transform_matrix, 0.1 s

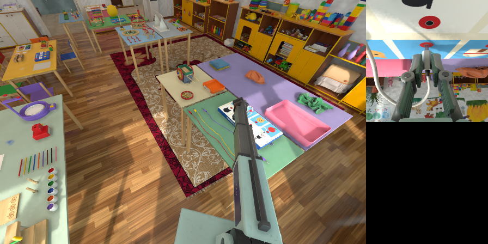R 1005 -133 80, 50 -47 -73, 68 74 0, 14. Base. Camera 30 188 944, 64 15 -75, 22 -98 0
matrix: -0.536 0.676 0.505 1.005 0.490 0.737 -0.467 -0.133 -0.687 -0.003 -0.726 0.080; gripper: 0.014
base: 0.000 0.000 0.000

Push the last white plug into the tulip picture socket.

matrix: -0.540 0.677 0.499 1.006 0.495 0.736 -0.462 -0.133 -0.680 -0.002 -0.733 0.061; gripper: 0.000
